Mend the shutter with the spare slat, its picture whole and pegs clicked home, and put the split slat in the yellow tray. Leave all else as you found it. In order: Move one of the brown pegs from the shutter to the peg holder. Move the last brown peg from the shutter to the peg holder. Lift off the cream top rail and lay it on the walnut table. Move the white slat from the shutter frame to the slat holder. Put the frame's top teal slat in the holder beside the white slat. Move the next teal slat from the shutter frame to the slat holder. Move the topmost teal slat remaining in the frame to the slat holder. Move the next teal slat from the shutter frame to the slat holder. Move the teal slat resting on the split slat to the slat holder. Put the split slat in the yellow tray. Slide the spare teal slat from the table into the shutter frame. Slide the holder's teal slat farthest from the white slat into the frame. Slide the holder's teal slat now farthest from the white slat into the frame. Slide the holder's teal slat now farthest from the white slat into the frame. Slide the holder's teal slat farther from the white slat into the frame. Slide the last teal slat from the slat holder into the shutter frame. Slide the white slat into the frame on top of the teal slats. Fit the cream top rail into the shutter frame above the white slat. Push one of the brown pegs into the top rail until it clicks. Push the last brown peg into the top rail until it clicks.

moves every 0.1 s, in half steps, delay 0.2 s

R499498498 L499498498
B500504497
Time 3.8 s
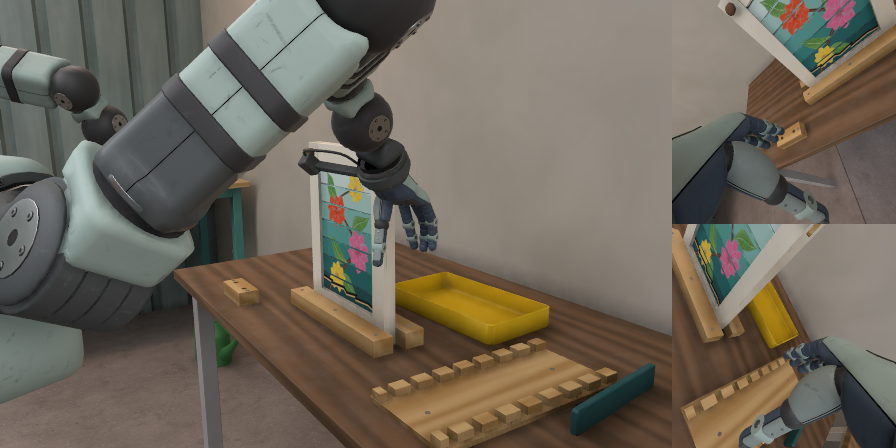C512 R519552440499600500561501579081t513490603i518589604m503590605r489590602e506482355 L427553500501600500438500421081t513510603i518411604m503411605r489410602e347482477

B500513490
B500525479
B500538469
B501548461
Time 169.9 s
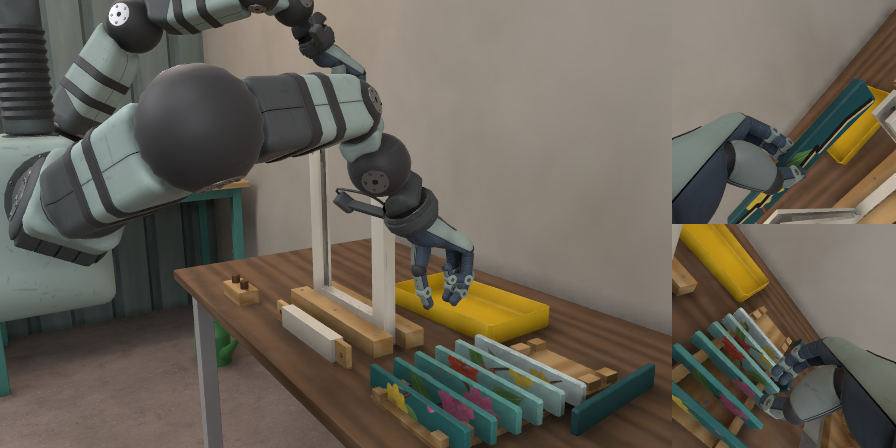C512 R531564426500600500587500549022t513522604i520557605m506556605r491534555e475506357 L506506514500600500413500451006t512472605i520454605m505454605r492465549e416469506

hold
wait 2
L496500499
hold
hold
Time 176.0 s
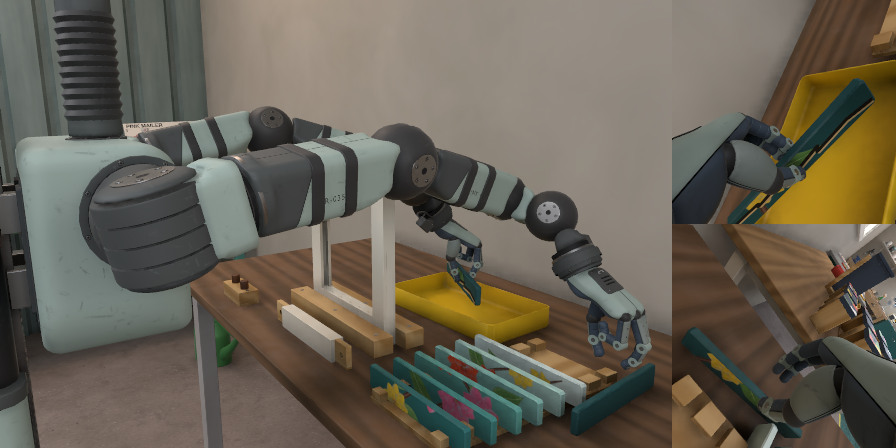C512 R590588432500600500559500419028t513519604i520560605m506559605r491534555e518520424 L561586521500600500400500493006t512472605i520454605m505454605r492465549e469515510

hold
R504514495500498500500 L503516500
R508530493500494500500 L508534499498498499500
R506542495 L507550498
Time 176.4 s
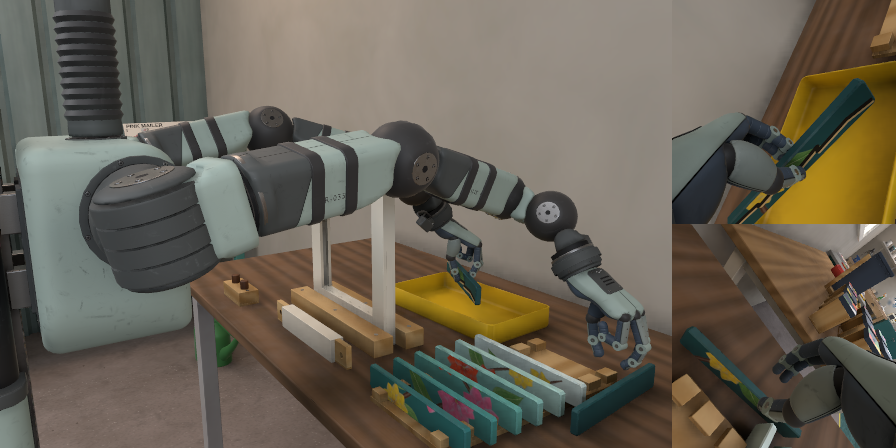C512 R590588432500600500559500419028t513519604i520560605m506559605r491534555e518519424 L561586521500600500400500493006t512472605i520454605m505454605r492465549e469515510

R500542497501498498500 L504552498
R496538499 L501544498498500499500
R495530496 L498530499
R495516496 L496514499
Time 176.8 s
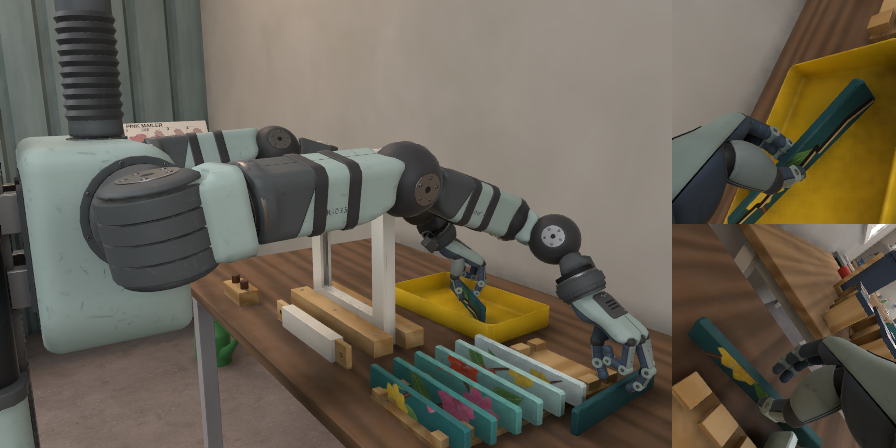C512 R592597432500600500561500421028t513519604i520560605m506559605r491534555e519525424 L563597521500600499400500492006t512472605i520454605m505454605r492465549e471523508

hold
hold
hold
R496500499t500504500i500497500m500496500
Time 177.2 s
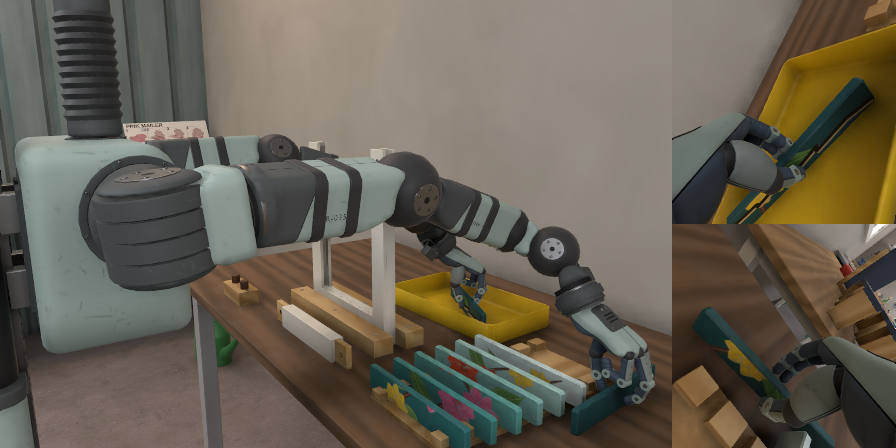C512 R592600432500600500561500421028t513519604i520560605m506559605r491534555e519528424 L563600521501600499400501492006t512472605i520453605m505453605r492465549e472527508

Rt500505500i500495500m500495500
R496500499t500505500m500495500
R496502499t500504500i500495500m500495500
Rt500504500i500495500m500495500
R495502496i500495500m500495500
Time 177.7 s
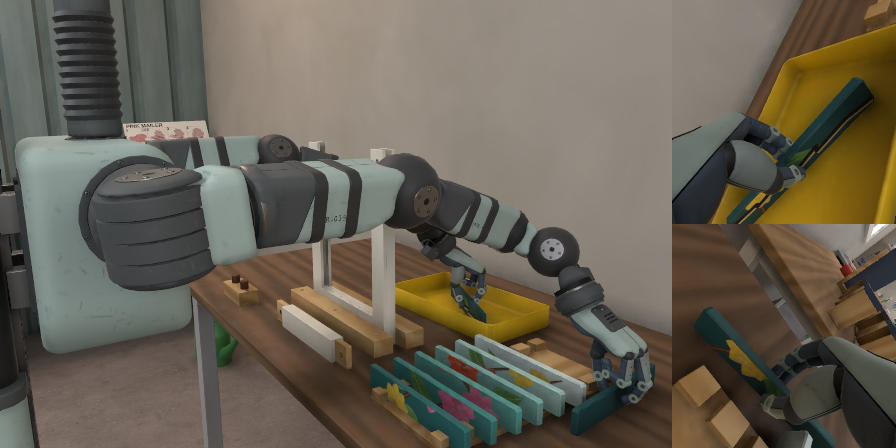C512 R592601432500600500561500421020t513523604i520556605m506555605r491534555e519529424 L563600521501600499400501492006t512472605i520453605m505454605r492465549e472527508

Rt500504500i500495500m500495500
Rt500504500i500495500m500495500
Rt500504500i500495500m500495500
Rt500499500i500494500m500499500
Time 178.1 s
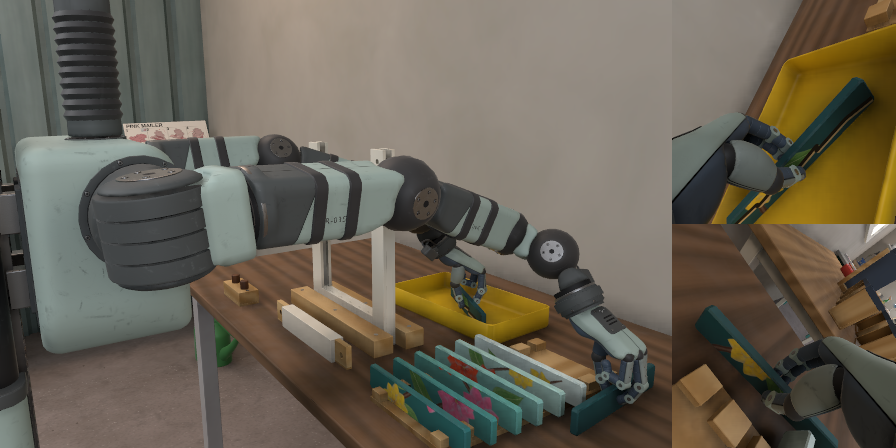C512 R592601432500600500561500421010t513527604i520550605m506549605r491534555e519530424 L563600521501600499400501492006t512472605i520453605m505454605r492465549e472527508

Rt500504499i499498499m499498499
Rt500509497i499498498m499497498r500500498
hold
Rt501510497i499496498m500496498r500500497
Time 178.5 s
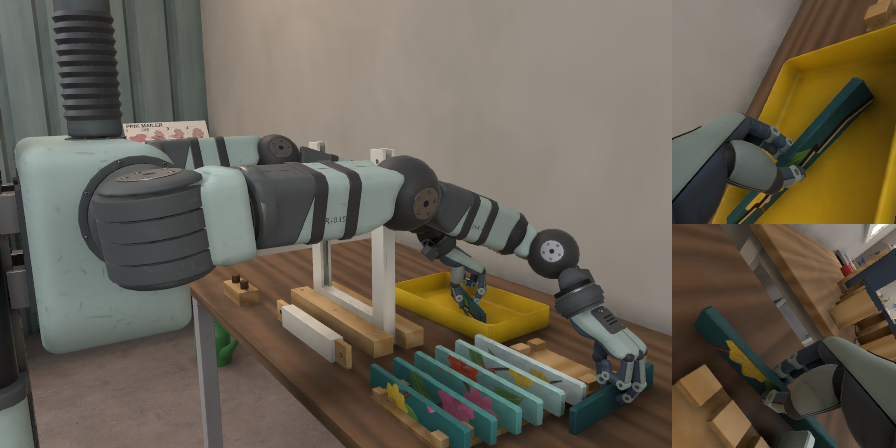C512 R592601432500600500561500421008t513526605i520546606m505547606r491534555e519530424 L563600521501600499400501492006t512472605i520453605m505453605r492465549e472527508

Rt501508498i499495499m500495498
Rr500500498
R497494498r500500498 Lt501493498i499502499m500502499r500499499
R496476499 L496502499t500498500i500501500m500501500r500499500
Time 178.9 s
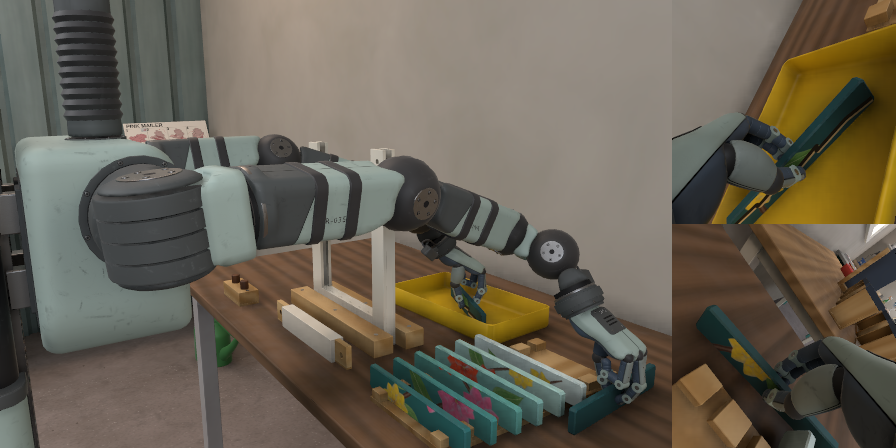C512 R592602432500600500561500421006t513529604i520547605m505547605r491534552e519530424 L563600521501600499400501492006t512472605i520453605m505454605r492465549e472527508

R494450498r500500498 L496504499t500501500i500499500m500499500r500501500
R494422498 L494502498r500501501
R494404498500498500500 Lt500501500i500499500m500499500
R486396505500494500500r500501499 L496492499t500501500i500499500m500499500
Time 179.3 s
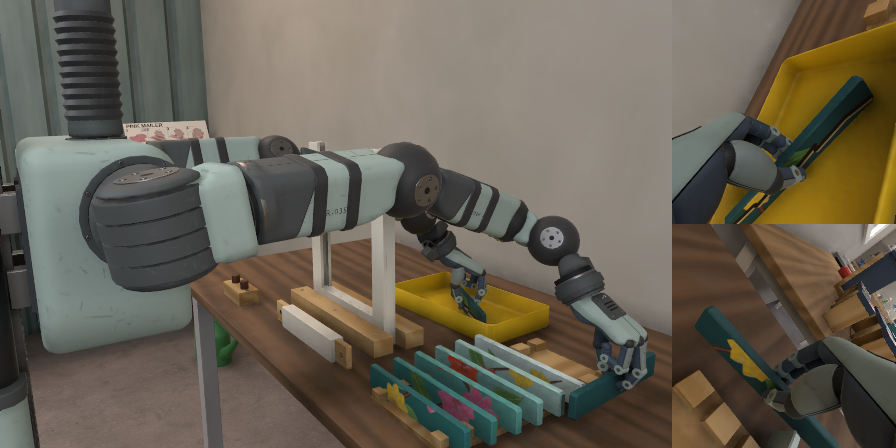C512 R592595432500600500561500421006t513528605i520547606m505547605r491534550e519526424 L563601521501600498400501492008t512473605i520453605m505453605r492465549e472528508

R479394512500490500500 Lt500503500i500497500m500497500
R469398522500482500500 L496492499t500506500i500493500m500493500r500500502
R461406533499476502500 L496488499t501508499i500489500m500489500r500501504
R455420541499470502500 L497470498i500490500m500490500r500501505
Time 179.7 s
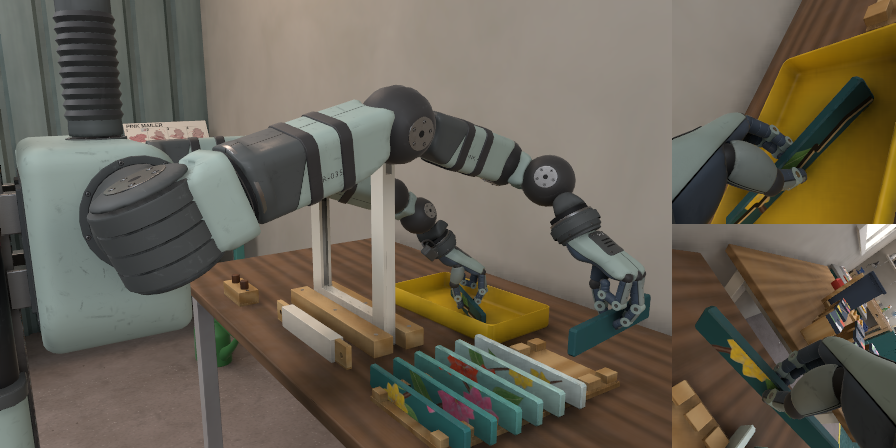C512 R590573434501600500566500425006t513528605i520547606m505547605r491535549e516509422 L563600521501600498400501492012t512475605i520451605m505450605r492465549e472527508

R450434548500464500500 L497450498
R446442550500464500500 L497424500t500501500r500500503
R446444550500464500500 L496404499
R448446551500464500500 L492394497
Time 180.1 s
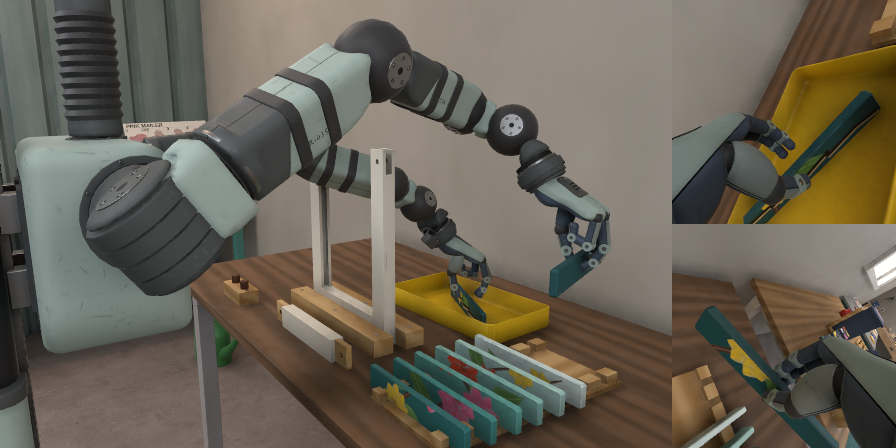C512 R580557444500600500582500442006t513528605i520547606m505547605r491535549e509491419 L563592521501600498400501492030t513482604i520440605m505440605r492466554e471523508

R449446549500462500500 L491392496500498500500e488446496
R449446549500462500500 L489390492e488448493
R449446549500464500500 L484392488500498500500
R448446551500464500500 L482392487
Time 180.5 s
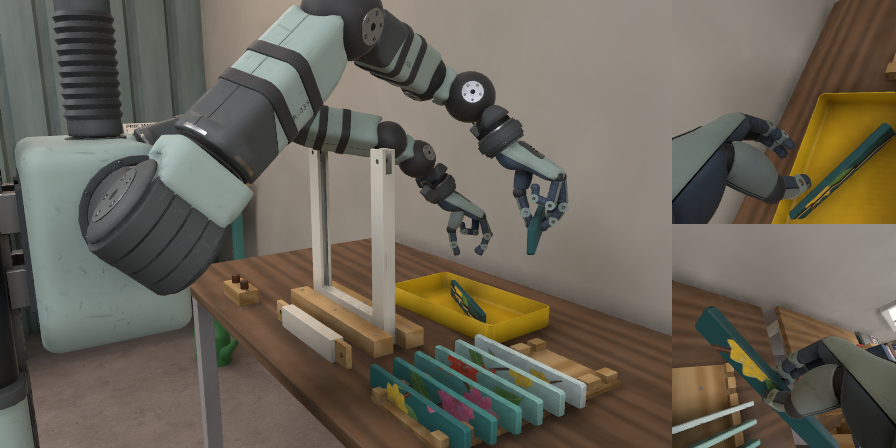C512 R569545455501600500594499467006t513528605i520547606m505547605r491535549e501480416 L562570521501600499400501492030t513482604i520439605m505439605r492466555e468509509

R448446551500464500500 L482392487500498500500
R449446549502464501500 L479394487
R449446549502464501500 L473396490502496501500
R449446549500462500500 L458402494
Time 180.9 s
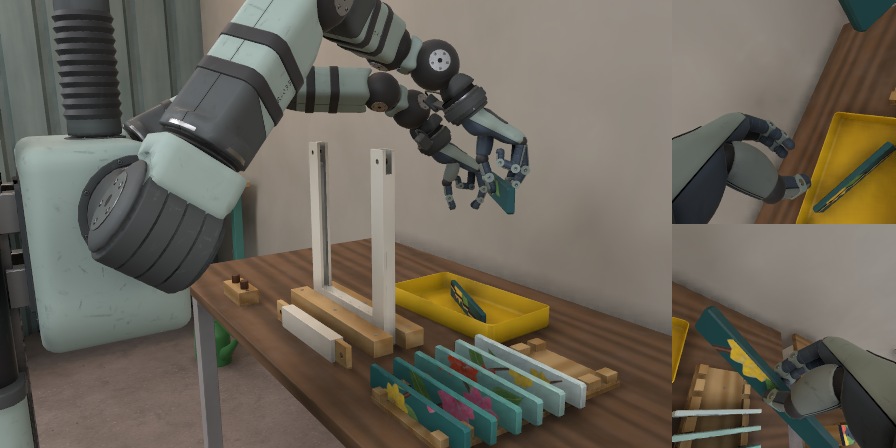C512 R558534466501600499600499493006t513528605i520547606m505547605r491535549e493473414 L559547518501600499400501490030t513482604i520439605m505439605r492466555e463496506

R448444551500462500500 L441410499499498502500
R448444551500464500500 L424424509499498502500
R448446551500464500500 L411440514500496500500
R450448548500464500500 L403458518
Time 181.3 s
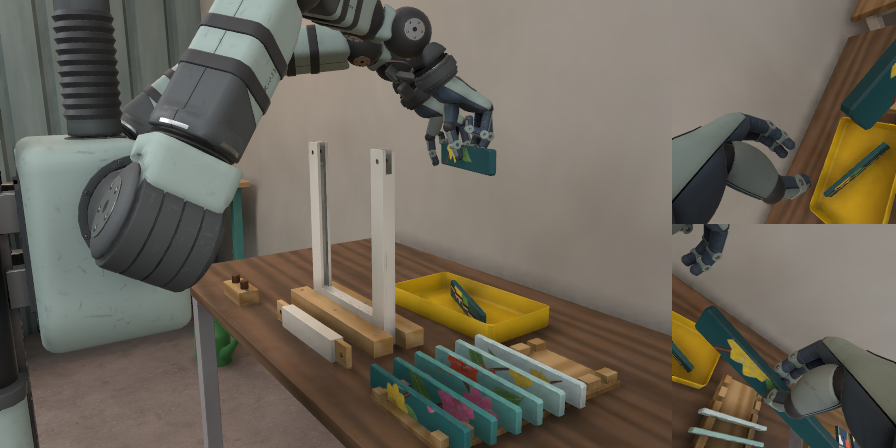C512 R548522477500600500598500521006t513528605i520547606m505547605r491535549e487468412 L549527517500600499401500488030t513482604i520439605m505439605r492466555e455483505

R452450544500466500500 L397470521e409470542
R464462536500474500500 L396478520499498502500e410480541
R475474524500482500500 L396480520e408484534
R487486511 L397480521502498501500e408488527
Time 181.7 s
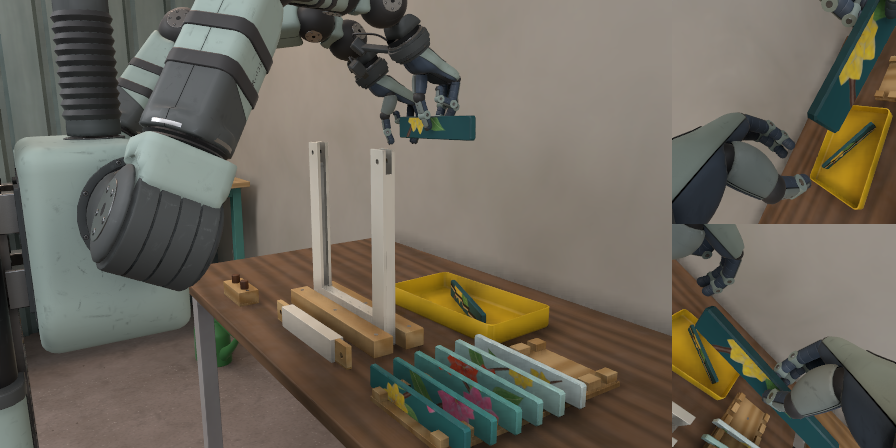C512 R537512487501600499589500545006t513528605i520547606m505547605r491535549e481467413 L528519522501600499401501487030t513482604i520439605m505439605r492466555e435473512

R496494499502498501500 L396478520502498501500e409496522
L396478520e410504521
L397480519499498502500e417516528
R500498497 L401482519e430530535
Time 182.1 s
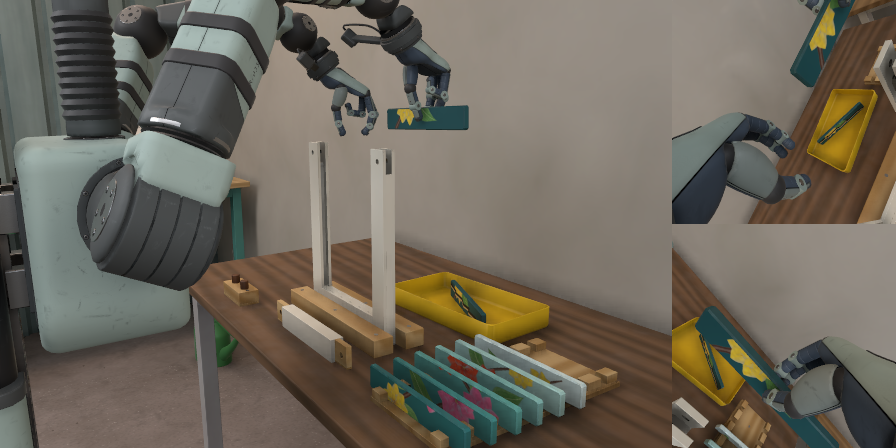C512 R535509490500600500587500550006t513528605i520547606m505547605r491535549e480467414 L505514527501600500401501485030t513482604i520439605m505439605r492466555e414471519

L407482519500498503500e441536536
L425484514e458532526
L447488508e474524518
L474492501e490512510
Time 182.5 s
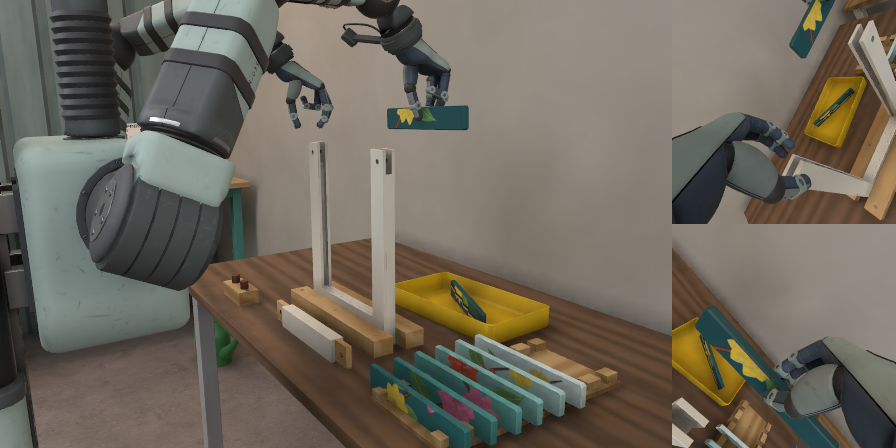C512 R535509490500600500587500550006t513528605i520547606m505547605r491535549e480467414 L485511532500600499401500483030t513482604i520439605m505439605r492466555e397476526

hold
R500500497
hold
hold
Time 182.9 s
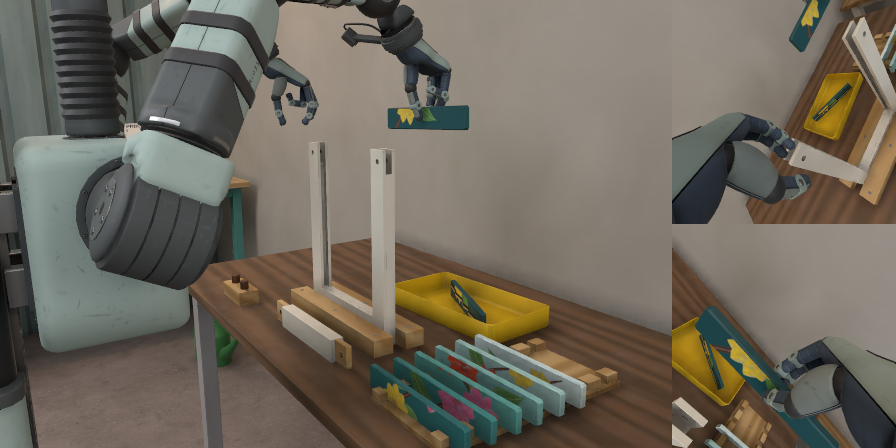C512 R535509490500600500587500550006t513528605i520547606m505547605r491535549e480467414 L480510533500600500401500483030t513482604i520439605m505439605r492466555e393480528

hold
R500498497t500509498m500497499r500501499
hold
hold
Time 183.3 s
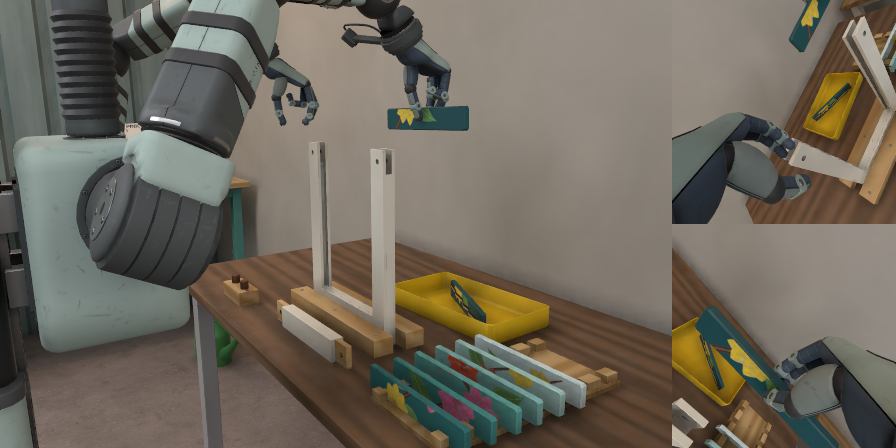C512 R535509490500600500587500550006t513528605i520547606m505547605r491535549e480467414 L480510533500600500401500483030t513482604i520439605m505439605r492466555e393480528

hold
B500501500
B497507500
R500498497 L500498497 B492519500
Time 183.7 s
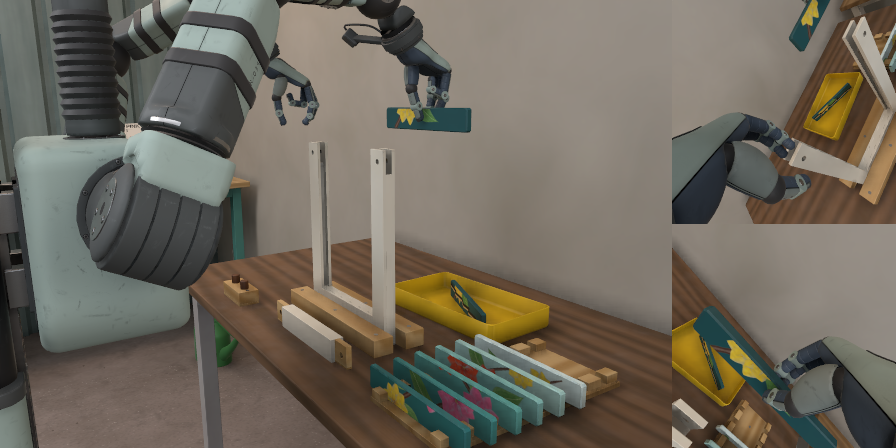C512 R535509490500600500587500550006t512529605i520547606m505547606r491536548e480467415 L480510533500600500401500483030t513482604i520439605m505439605r492466555e393480528

B487533500
B484544500
B481551500
R495500504498500499500 B480553500
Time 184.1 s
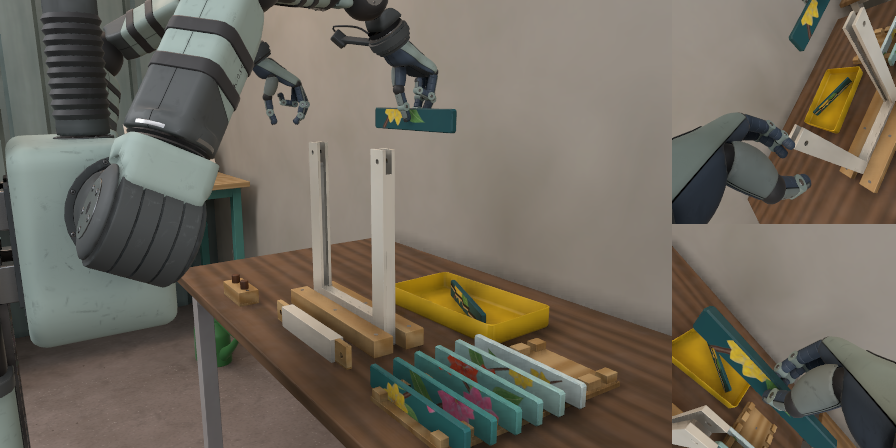C512 R528509496500600500587500550006t512529605i520547606m505547606r491536548e474467419 L473509538499600500401499483030t513482604i520439605m505439605r492466555e387480533

B481550499
B484543499
B488533500
B493519500
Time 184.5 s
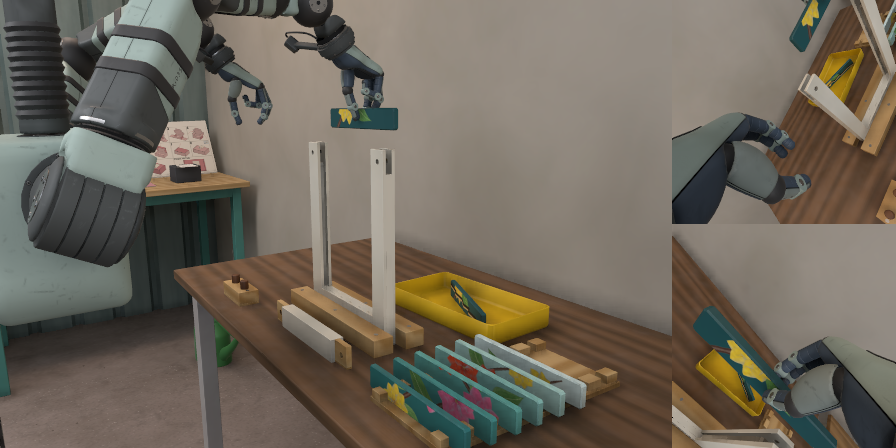C512 R509509512501600499587500550006t512529605i520547606m505547606r491536548e456467435 L454510555500600499401500484030t513482604i520439605m505439605r492466555e369480548

hold
hold
hold
hold
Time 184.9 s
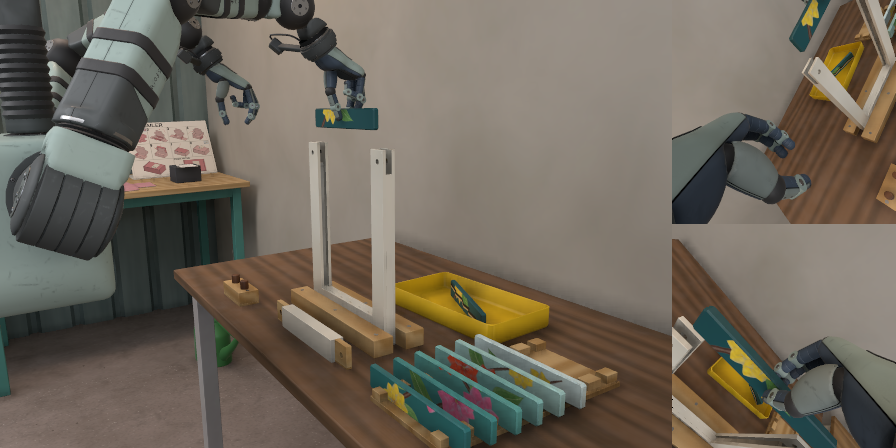C512 R504509517500600499587500550006t512529605i520547606m505547606r491536548e449467441 L449510559500600499401500484030t513482604i520439605m505439605r492466555e362479555

hold
hold
hold
hold
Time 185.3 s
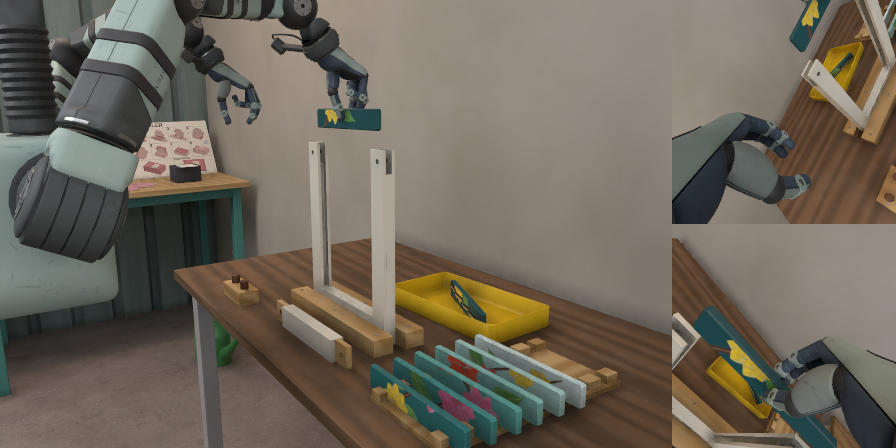C512 R504509516500600499587500550006t512529605i520547606m505547606r491536548e449467441 L449510559500600499401500484030t513482604i520439605m505439605r492466555e362480554

R500508493 L501498496
R498516493
R498518493502500501500
R499516494
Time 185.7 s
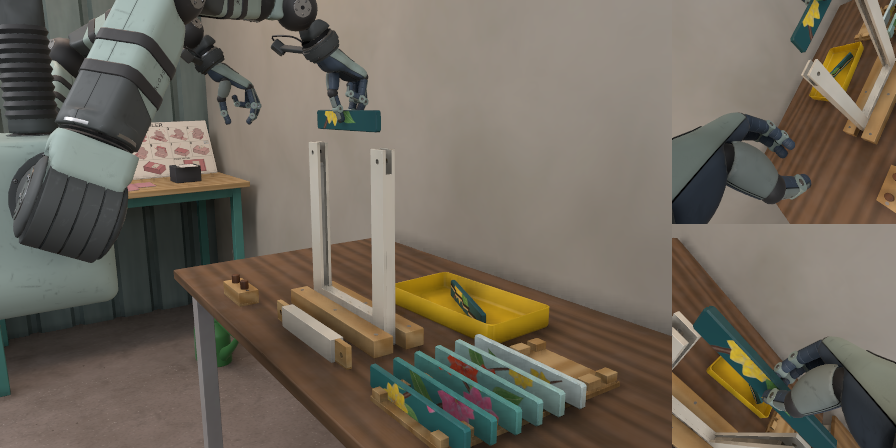C512 R504511516500600499587500550006t512529605i520547606m505547606r491536548e449467441 L449510559500600500401500484030t513482604i520439605m505439605r492466555e362479554

R499510494
hold
Rt502509497m500495498
hold
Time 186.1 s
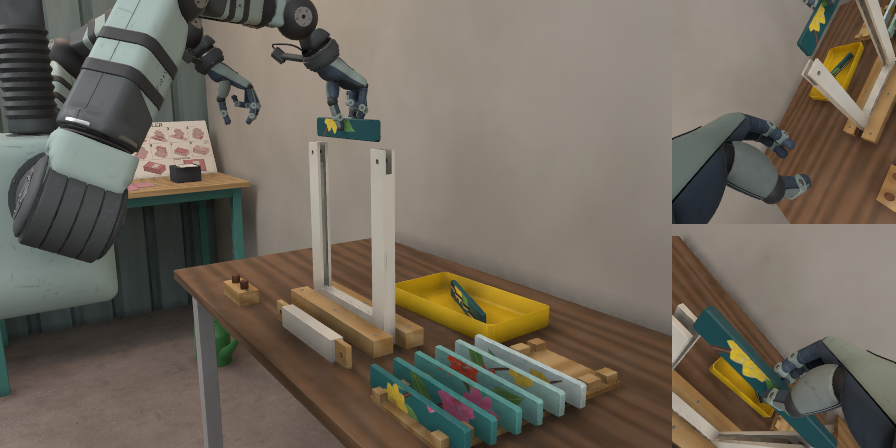C512 R504514515500600500587501550006t512529605i520547606m505547606r491536548e450467439 L449510559500600500401500484030t513482604i520439605m505439605r492466555e362480555

R500500497
R501506498500502500500
R503514500497502500500
R503518500497502500500
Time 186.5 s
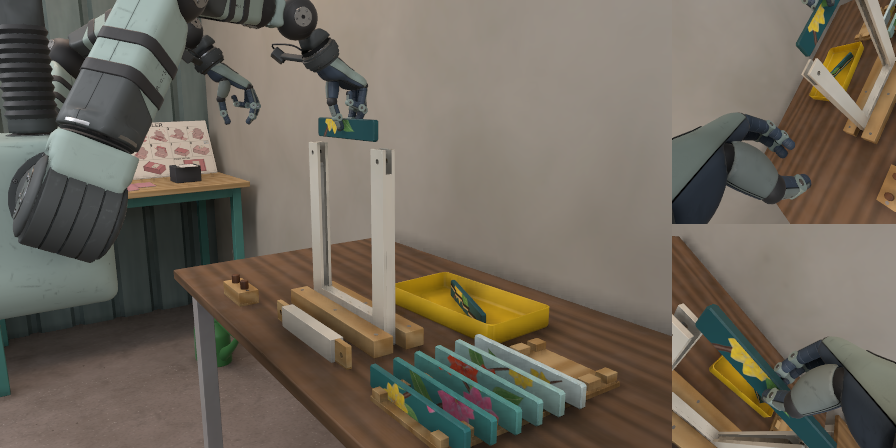C512 R504514516500600500587500549006t513529605i520547606m506547606r491536548e450467439 L449510559500600500401500484030t513482604i520439605m505439605r492466555e362480555

R501516498
R500510497
hold
hold
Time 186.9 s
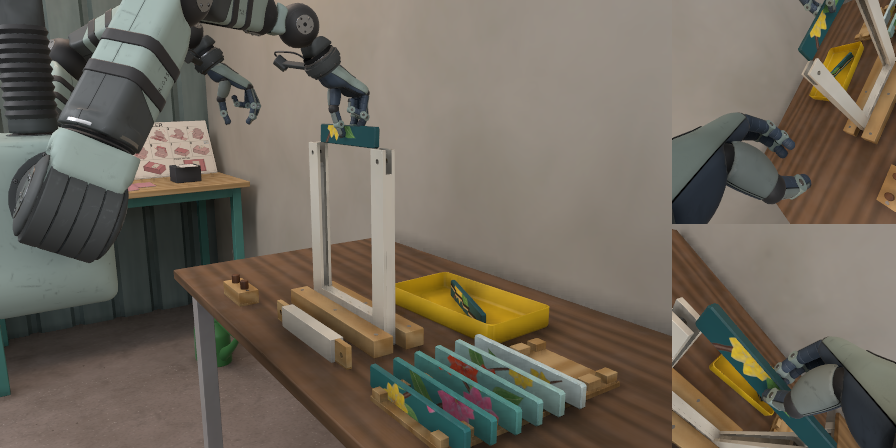C512 R504517516500600499588501548006t513529605i520547606m506547606r491536548e451467440 L449510559500600500401500484030t513482604i520439605m505439605r492466555e362480555

hold
R500492497
R500482497
R500482497
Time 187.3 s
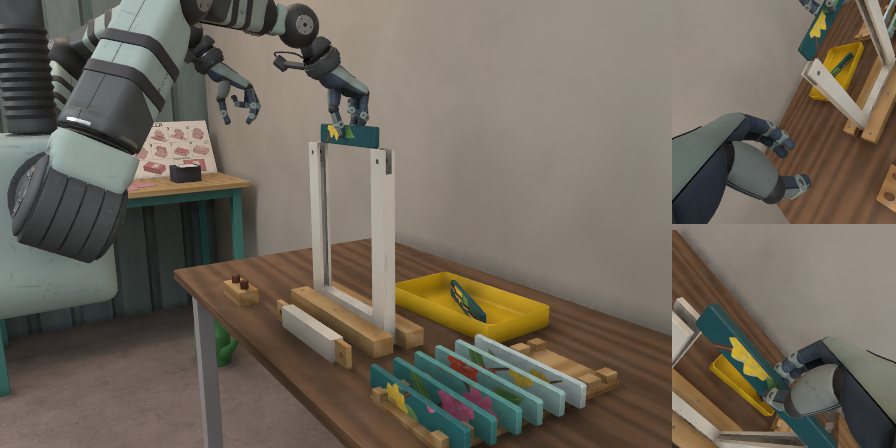C512 R504517516500600499588501548006t513529605i520547606m506547606r491536548e451468440 L449510559500600500401500484030t513482604i520439605m505439605r492466555e362480555

hold
hold
R498498496
Rt500508498
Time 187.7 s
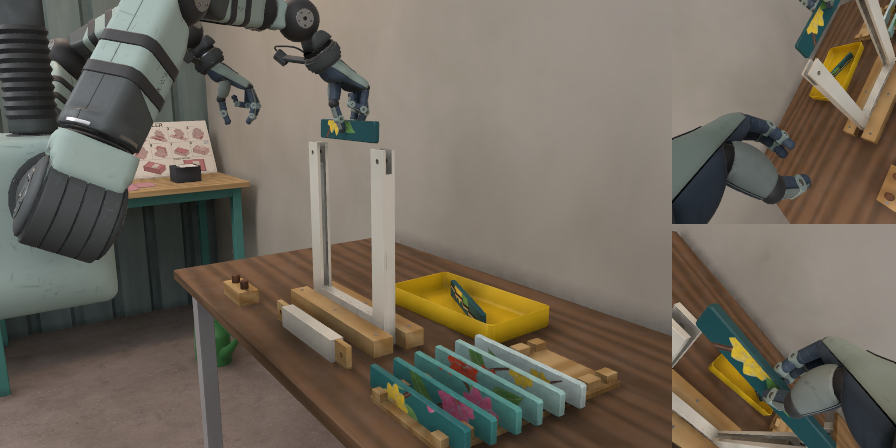C512 R504515516499600498588501548006t513529605i520547606m506547606r491536548e450467441 L449510559500600500401500484030t513482604i520439605m505439605r492466555e362480555

R498502496500496500500
R497508498500494497500
R497514498500494497500
R498516496
R499512494
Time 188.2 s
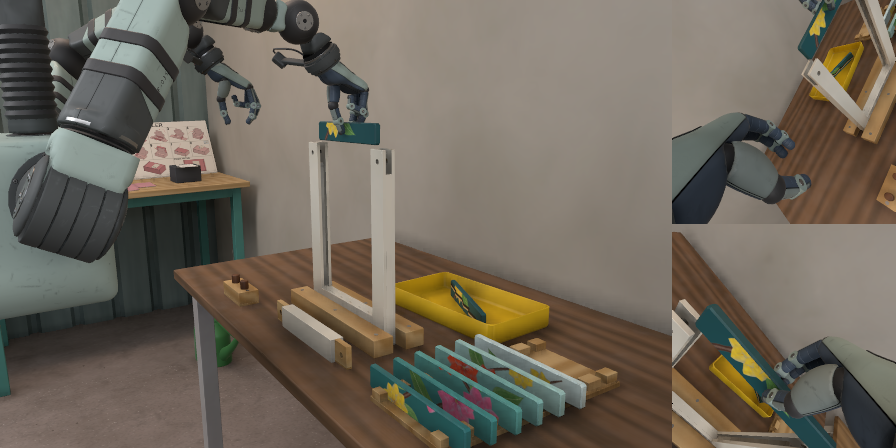C512 R504516516501600498586501551006t513528605i520547606m506547606r491536548e451467440 L449510559500600500401500484030t513482604i520439605m505439605r492466555e362480555

hold
hold
hold
R500518497
R500540497
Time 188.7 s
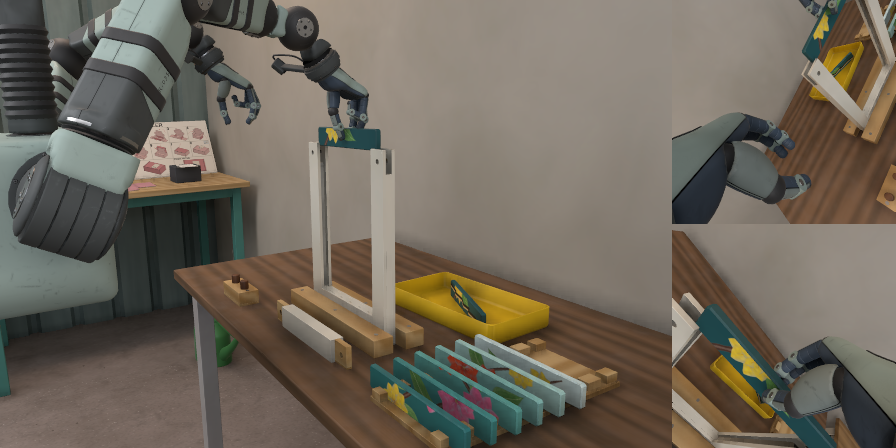C512 R504518516501600498586500552006t513528605i520547606m506547606r491536548e451467439 L449510559500600500401500484030t513482604i520439605m505439605r492466555e362480555

R500552497
R500556497
R500570497
R500586497
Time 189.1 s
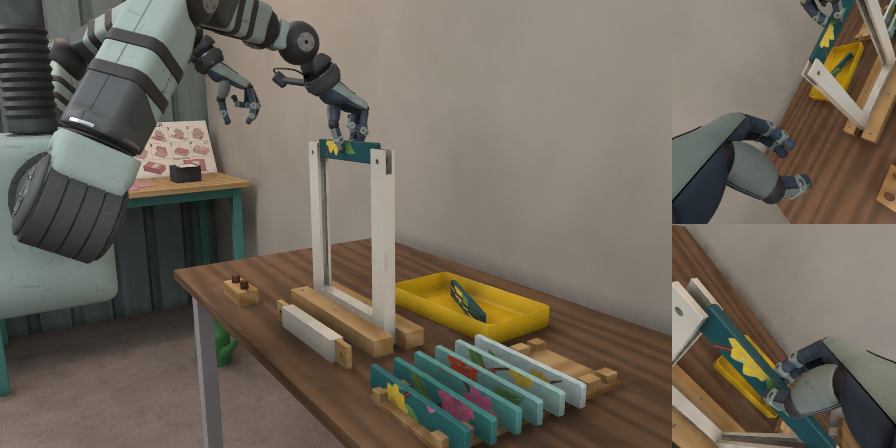C512 R504525516501600498586501552006t513528605i520547606m506547606r491536548e454468439 L449510559500600500401500484030t513482604i520439605m505439605r492466555e362480555

R500598497
R500606497
R500610497
R500612497
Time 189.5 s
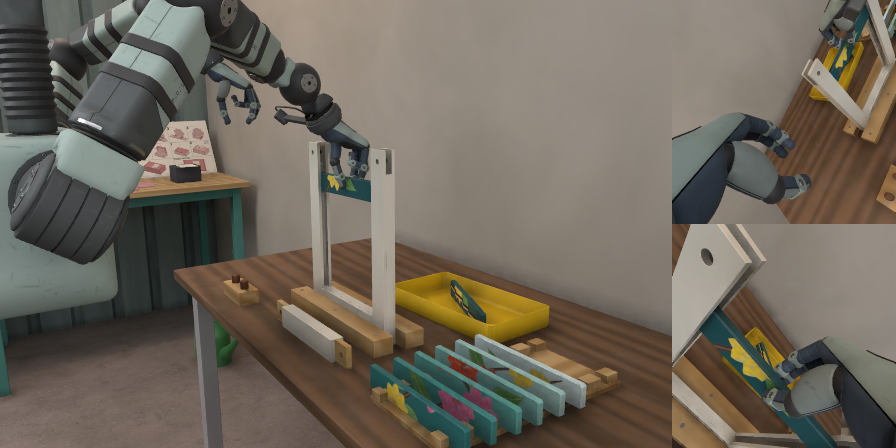C512 R504543516500600498586501552006t513528605i520547606m506547606r491536548e459472441 L449510559500600500401500484030t513482604i520439605m505439605r492466555e362480555

R500610497
R500608497e535556533
R500604497i500497499m499496498
R501596498
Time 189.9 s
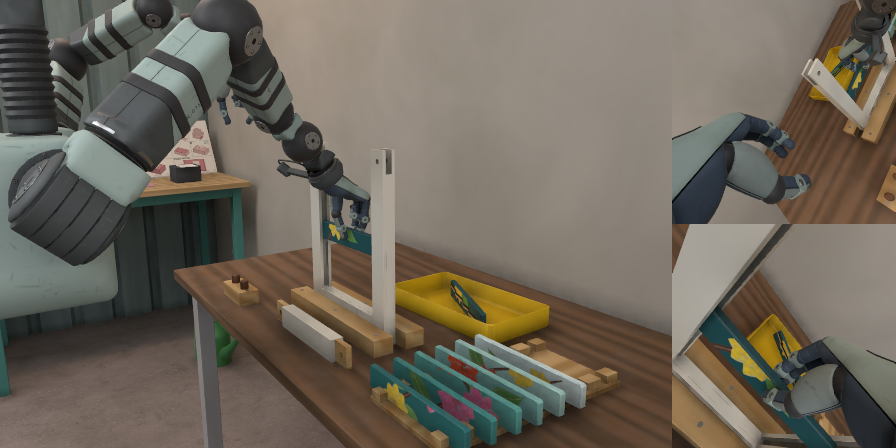C512 R504567516500600498586501551006t513528605i520547606m506547606r491536548e466480447 L449510559500600500401500484030t513482604i520439605m505439605r492466555e362480555

R500574497
R500550497
R500524497
hold
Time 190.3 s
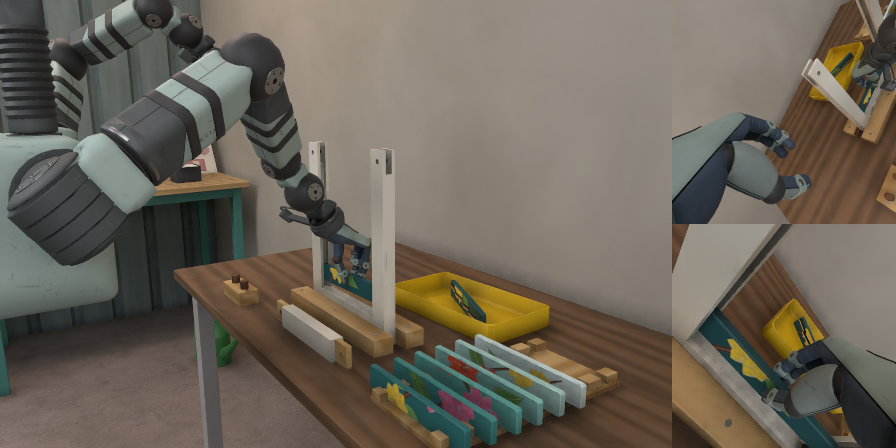C512 R504587516500600498586501551006t513528605i520547606m505546606r491536548e472491453 L449510559500600500401500484030t513482604i520439605m505439605r492466555e362480555

R500500497
hold
Rt500507498i499498499m500497499
Rt500502500i500499500m500499500
R500502497t500499500i500501500m500501500
